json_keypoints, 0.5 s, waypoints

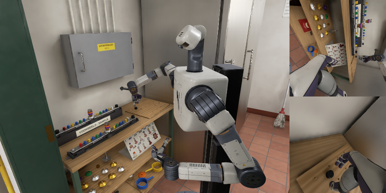R 350 -660 66, 0 0 -100, -32 -95 1, 48, tips 15 15 125, 23 77 125, 6 78 125, -10 40 66, -22 39 59. L 215 -46 53, -29 -92 26, -64 38 66, 96, tips 15 12 123, 21 -106 124, 4 -106 125, -13 -107 122, -28 -104 102. Base. Camera 330 808 662, -4 -94 -34, -100 6 -4
{"right": {"points": [350.5, -659.9, 185.9, 360.8, -628.3, 65.7, 339.2, -692.6, 66.1], "thumb": [15.3, 14.7, 124.7], "index": [23.3, 77.4, 125.3], "middle": [5.8, 77.6, 125.4], "ring": [-10.2, 40.3, 65.7], "little": [-21.8, 39.5, 59.3]}, "left": {"points": [249.8, 65.1, 22.3, 178.1, -23.5, 91.4, 252.7, -67.9, 14.5], "thumb": [15.0, 12.0, 123.1], "index": [21.1, -105.7, 124.2], "middle": [4.0, -106.2, 125.3], "ring": [-12.6, -106.9, 121.5], "little": [-28.1, -104.4, 102.2]}, "base": [0.0, 0.0, 0.000]}

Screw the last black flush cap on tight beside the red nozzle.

{"right": {"points": [351.5, -661.2, 173.8, 341.9, -630.7, 53.7, 360.0, -692.6, 53.9], "thumb": [15.3, 16.5, 124.2], "index": [24.3, 76.5, 125.4], "middle": [5.8, 76.8, 124.9], "ring": [-10.2, 40.2, 66.4], "little": [-21.3, 39.5, 59.8]}, "left": {"points": [249.8, 65.1, 22.5, 178.1, -23.5, 91.7, 252.7, -68.0, 14.7]}}
